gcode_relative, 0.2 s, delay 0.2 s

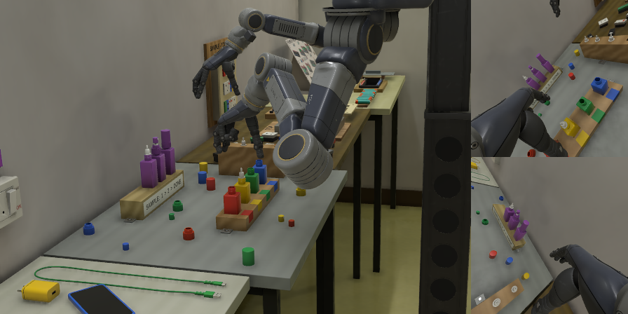R 541 -220 244, 0 0 -100, 88 48 0, 96, tips 15 -12 123, 21 106 124, 4 106 125, -13 107 122, -28 104 102. L 369 121 163, 0 0 -100, -94 34 0, 96, tips 15 12 123, 23 -104 125, 6 -106 125, -10 -40 66, -21 -39 59. Base. Camera -116 1641 576, 30 -92 -26, -95 -30 -4

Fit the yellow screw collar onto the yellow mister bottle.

T2 G91 G1 X-22.9 Y-34.5 Z1.5 A0.0 B0.0 C0.0 S65.4
T2 M100 (thumb) 0.1 -5.8 0.3
T2 M100 (index) -0.4 1.8 -0.1
T2 M100 (middle) 0.0 7.2 0.0
